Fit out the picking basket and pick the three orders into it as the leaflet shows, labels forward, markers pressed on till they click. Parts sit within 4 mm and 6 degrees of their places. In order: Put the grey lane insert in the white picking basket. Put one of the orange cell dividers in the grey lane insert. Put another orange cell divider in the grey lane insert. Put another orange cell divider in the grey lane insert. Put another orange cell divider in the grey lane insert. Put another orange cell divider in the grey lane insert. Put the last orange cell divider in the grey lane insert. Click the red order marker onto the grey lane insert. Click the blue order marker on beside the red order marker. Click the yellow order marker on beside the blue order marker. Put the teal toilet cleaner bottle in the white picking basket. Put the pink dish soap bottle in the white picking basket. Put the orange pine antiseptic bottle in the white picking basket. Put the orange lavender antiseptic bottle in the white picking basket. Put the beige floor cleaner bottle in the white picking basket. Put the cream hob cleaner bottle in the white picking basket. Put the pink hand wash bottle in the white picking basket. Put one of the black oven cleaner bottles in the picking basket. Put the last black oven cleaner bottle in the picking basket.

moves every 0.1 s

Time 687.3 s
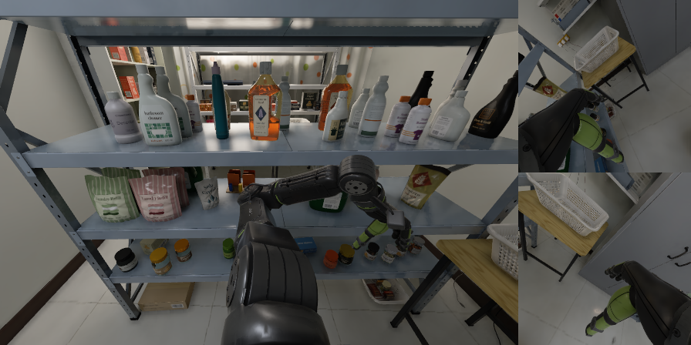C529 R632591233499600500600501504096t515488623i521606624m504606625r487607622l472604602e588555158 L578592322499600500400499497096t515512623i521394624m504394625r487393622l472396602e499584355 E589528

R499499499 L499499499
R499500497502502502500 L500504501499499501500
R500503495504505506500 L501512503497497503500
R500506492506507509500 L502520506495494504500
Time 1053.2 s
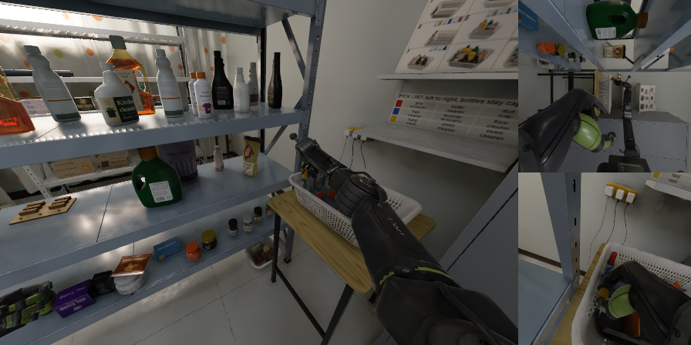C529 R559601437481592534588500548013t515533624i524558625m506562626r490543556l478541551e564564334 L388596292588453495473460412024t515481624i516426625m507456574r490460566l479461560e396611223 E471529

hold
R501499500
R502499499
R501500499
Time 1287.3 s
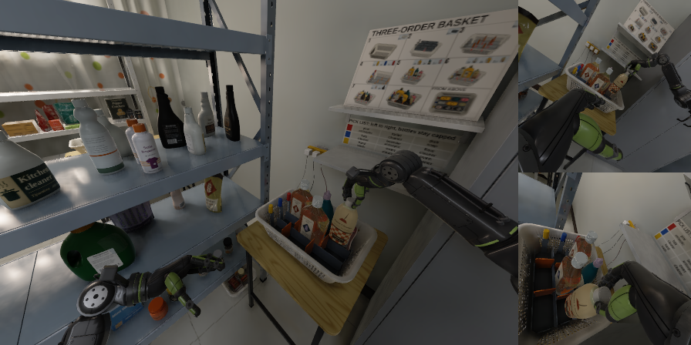C530 R583598367500600501494499600025t515526624i524565625m506566626r490543556l478542551e621573280 L472613305592526470468504405094t515508624i520401626m504398625r488397622l472398604e424635229 E493530

R499499498
R499502498
R499505497500499500500
R500507497
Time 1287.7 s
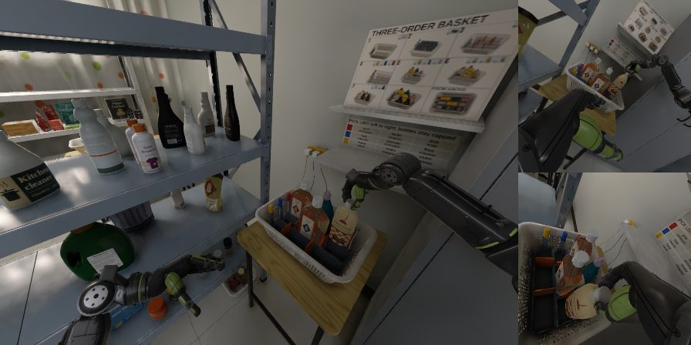C530 R583600367500600500494500600025t515526624i524565625m506566626r490543556l478542551e622574279 L472613305592526470468504405094t515508624i520401626m504398625r488397622l472398604e424635229 E493530

R500511497
R499515497500499499500
R499519498
R499522498
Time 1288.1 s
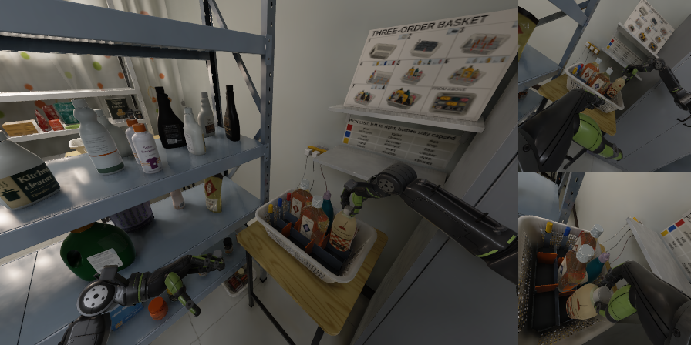C530 R583608366501600500493500600025t515526624i524565625m506566626r490543556l478542551e622576278 L472613305592526470468504405094t515508624i520401626m504398625r488397622l472398604e424635229 E493530

R498524498500500499500
R497523499500500498500
R496521500
R496519499499500499500
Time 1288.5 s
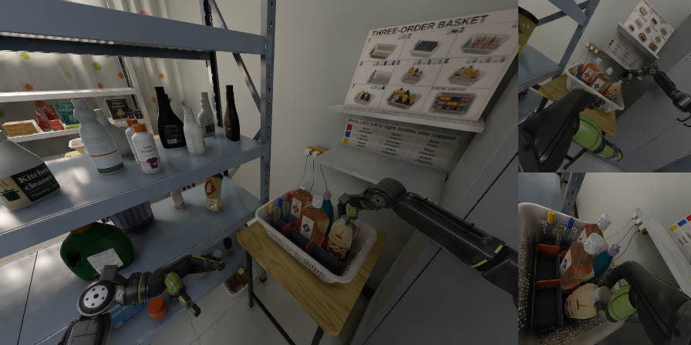C530 R583619367503600500493500600025t515526624i524565625m506566626r490543556l478542551e622579277 L472613305592526470468504405094t515508624i520401626m504398625r488397622l472398604e424635229 E493530

R496514499499500498500
R497510499
R497506500
R498503499500500499500
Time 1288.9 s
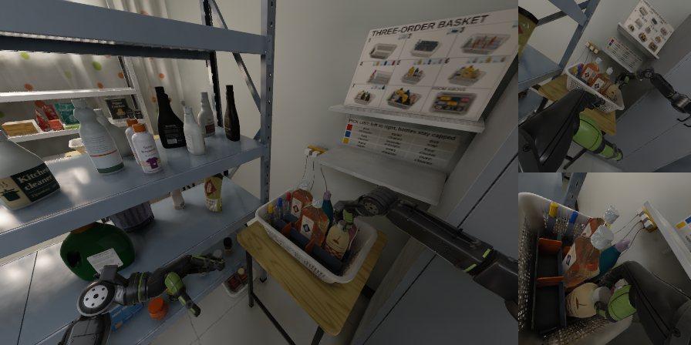C530 R582625367504600499493502600025t515526624i524565625m506566626r490543556l478542551e621582277 L472613305592526470468504405094t515508624i520401626m504398625r488397622l472398604e424635229 E493530

R498500499
hold
hold
hold
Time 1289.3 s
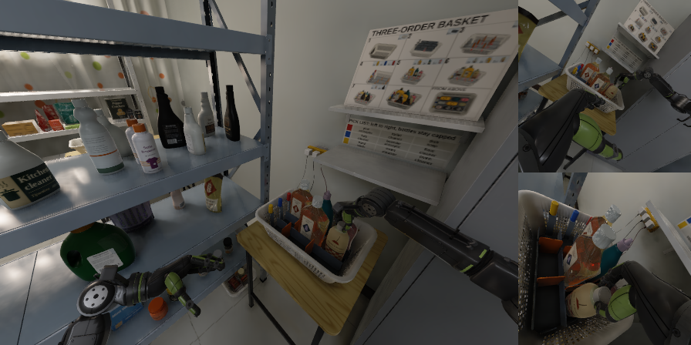C530 R581626367505600498493502600025t515526624i524565625m506566626r490543556l478542551e620582278 L472613305592526470468504405094t515508624i520401626m504398625r488397622l472398604e424635229 E493530

R499497498
R499498498
R499500499
R499501499
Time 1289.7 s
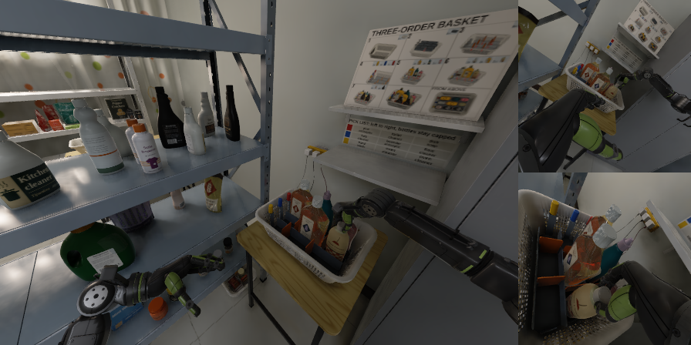C530 R581627367505600499493502600025t515526624i524565625m506566626r490543556l478542551e620582278 L472613305592526470468504405094t515508624i520401626m504398625r488397622l472398604e424635229 E493530

R499501498
R499500498
hold
hold
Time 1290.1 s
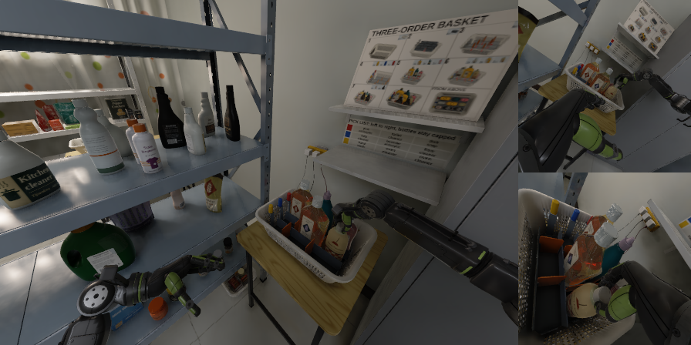C530 R581628367505600499493502600025t515526624i524565625m506566626r490543556l478542551e620583277 L472613305592526470468504405094t515508624i520401626m504398625r488397622l472398604e425635229 E493530

hold
R500500499t501510498i499495499m500494498
Rt500499500i500499500m500499500
Rt500498500i500502500m500502500
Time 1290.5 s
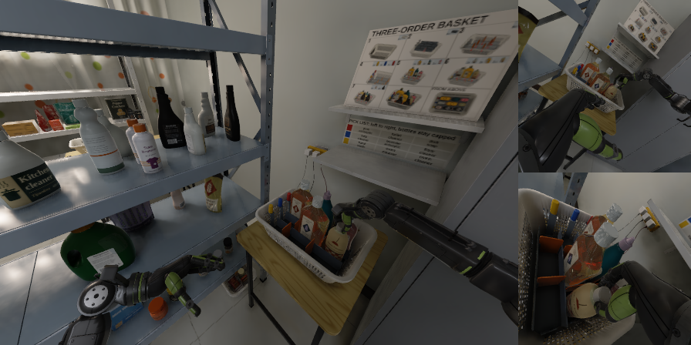C530 R581628367505600499493502600027t515525624i524566625m506567626r490543556l478542551e620583278 L472613305592526470468504405094t515508624i520401626m504398625r488397622l472398604e425635229 E493530

Rt500496500i500504500m500504500
Rt500491500i500511500m500512499r500499502l500499501
Rt500491500i500513500m500514499r501496503l501498505
Rm500509499r500499505l500499503
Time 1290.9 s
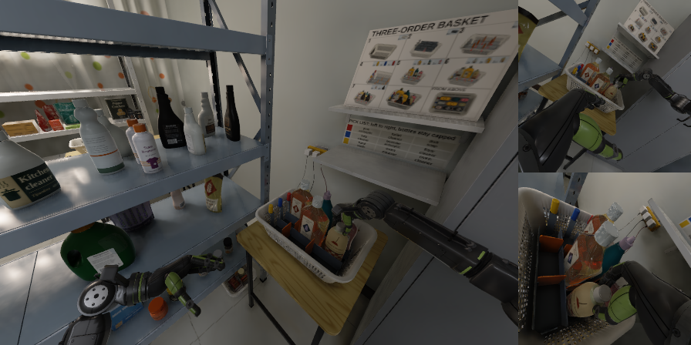C530 R582628367505600498493502600045t515517624i524576625m506578626r490541558l478541553e620583278 L472613305592526470468504405094t515508624i520401626m504398625r488397622l472398604e425635229 E493530

Rt500498500i500503500m500502500r500499503l501499505
Rm500498500r500501505l501499504
hold
R499492499i500499500r500501503l500499502
